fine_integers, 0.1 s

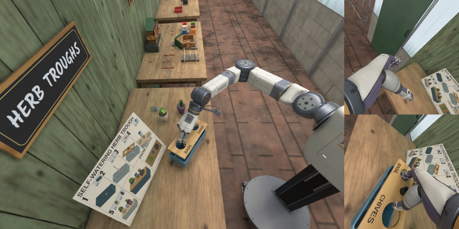R 515 -436 136, 7 -11 -99, 85 53 0, 74, tips 15 3 125, 24 91 125, 7 91 125, -10 43 56, -22 42 51. L 559 158 314, 51 -77 -39, -80 -59 11, 96, tips 15 12 123, 21 -106 124, 4 -106 125, -13 -107 122, -28 -104 102. Camera 724 -16 859, -20 -62 -76, -91 40 -8
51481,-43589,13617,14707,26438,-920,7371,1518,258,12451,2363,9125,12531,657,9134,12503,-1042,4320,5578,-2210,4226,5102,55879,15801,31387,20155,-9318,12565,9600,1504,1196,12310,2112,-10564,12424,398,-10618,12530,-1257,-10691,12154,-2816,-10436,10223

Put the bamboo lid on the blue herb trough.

51447,-43643,13312,14842,26674,-667,5902,1630,3265,12226,2268,7706,12574,631,7598,12366,-1016,4265,5588,-2173,4226,5114,55864,15809,31390,20171,-9297,12577,9600,1504,1196,12310,2112,-10563,12425,398,-10616,12531,-1257,-10692,12153,-2816,-10435,10223
